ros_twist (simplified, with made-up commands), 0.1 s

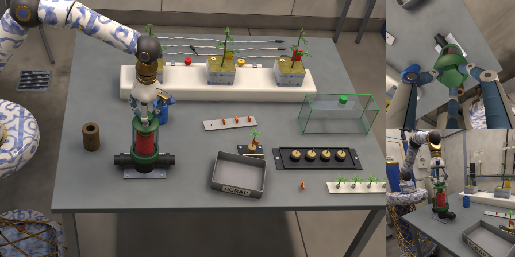R 566 -79 238, 0 -1 -100, -97 -23 0, 36, tips 0 -25 146, 27 9 146, -18 18 146. Base. Camera 401 -1164 1326, 20 67 -72, 98 -19 9

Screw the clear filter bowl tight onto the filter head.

twist: {linear: {x: 0.000, y: 0.000, z: 0.000}, angular: {x: -0.01, y: 0.00, z: 0.37}}
gripper: {position: 0.038}
thumb: {thumb_x: 0.000, thumb_y: 0.000, thumb_z: 0.000}
index: {index_x: 0.000, index_y: 0.000, index_z: 0.000}
middle: {middle_x: -0.009, middle_y: 0.013, middle_z: 0.006}
cmd_vel: {linear: {x: 0.000, y: 0.000}, angular: {z: 0.00}}
